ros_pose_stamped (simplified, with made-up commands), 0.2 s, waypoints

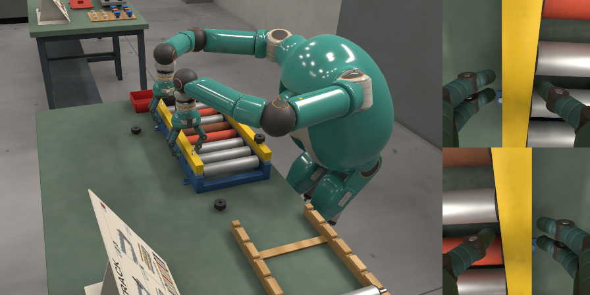R 560 -153 74, 0 0 -100, 100 -1 0, 45, tips 0 -32 146, 12 30 146, -12 30 147. L 563 86 74, 0 1 -100, -100 2 0, 45, tips 0 31 146, 12 -30 146, -12 -31 146. Base. Camera 927 1214 796, -34 -79 -51, -93 37 3
right_pose: {position: {x: 0.5599, y: -0.1534, z: 0.0735}, orientation: {x: 0.711, y: 0.703, z: 0.000, w: 0.002}}
right_gripper: {position: 0.0449}
right_thumb: {thumb_x: 0.0000, thumb_y: -0.0319, thumb_z: 0.1457}
right_index: {index_x: 0.0115, index_y: 0.0299, index_z: 0.1461}
right_middle: {middle_x: -0.0115, middle_y: 0.0302, middle_z: 0.1466}
left_pose: {position: {x: 0.5635, y: 0.0861, z: 0.0736}, orientation: {x: -0.701, y: 0.713, z: 0.004, w: 0.001}}
left_gripper: {position: 0.0446}
left_thumb: {thumb_x: 0.0000, thumb_y: 0.0313, thumb_z: 0.1456}
left_index: {index_x: 0.0115, index_y: -0.0301, index_z: 0.1461}
left_middle: {middle_x: -0.0115, middle_y: -0.0307, middle_z: 0.1465}
base: {forward: 0.0000, left: 0.0000, turn_left: 0.000}

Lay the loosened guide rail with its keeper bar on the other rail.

right_pose: {position: {x: 0.5605, y: -0.1543, z: 0.0721}, orientation: {x: 0.710, y: 0.704, z: 0.001, w: 0.002}}
right_gripper: {position: 0.0414}
right_thumb: {thumb_x: 0.0000, thumb_y: -0.0289, thumb_z: 0.1457}
right_index: {index_x: 0.0115, index_y: 0.0280, index_z: 0.1465}
right_middle: {middle_x: -0.0115, middle_y: 0.0272, middle_z: 0.1466}
left_pose: {position: {x: 0.5635, y: 0.0861, z: 0.0696}, orientation: {x: -0.703, y: 0.711, z: 0.003, w: 0.001}}
left_gripper: {position: 0.0411}
left_thumb: {thumb_x: 0.0000, thumb_y: 0.0283, thumb_z: 0.1456}
left_index: {index_x: 0.0115, index_y: -0.0281, index_z: 0.1466}
left_middle: {middle_x: -0.0115, middle_y: -0.0277, middle_z: 0.1465}
base: {forward: 0.0004, left: -0.0006, turn_left: 0.001}
